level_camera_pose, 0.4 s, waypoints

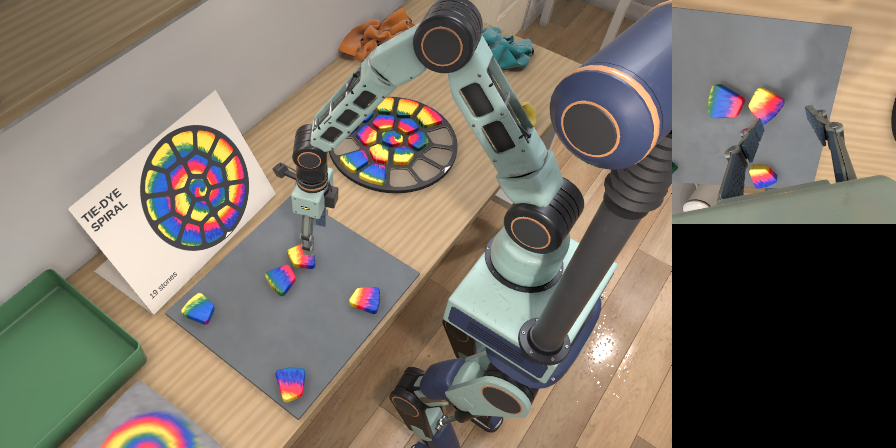R -44 1152 834, 0 100 0, 31 0 95, 75. Base. Camera 1224, 0 80 60, 100 0 0
R489788458500600500531500595075 B500500500

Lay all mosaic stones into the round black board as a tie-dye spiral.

R486791454500600499512501599075
